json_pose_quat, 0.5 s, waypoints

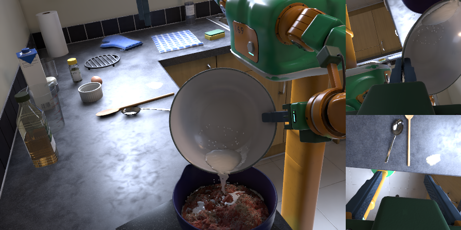R 344 -260 306, 0 0 -100, 0 -100 0, 80. L 243 316 220, 6 -87 -49, 98 -3 17, 3. Camera 529 766 542, -19 -85 -50, -95 29 -12
{"right": {"position": [0.344, -0.260, 0.306], "rotation": [0.001, 1.000, 0.000, 0.000], "gripper": 0.080}, "left": {"position": [0.243, 0.316, 0.220], "rotation": [0.404, 0.647, 0.569, -0.306], "gripper": 0.003}}

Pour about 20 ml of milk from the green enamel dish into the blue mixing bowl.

{"right": {"position": [0.344, -0.261, 0.306], "rotation": [0.000, 1.000, 0.000, 0.000]}, "left": {"position": [0.242, 0.315, 0.221], "rotation": [0.408, 0.648, 0.566, -0.305], "gripper": 0.000}}
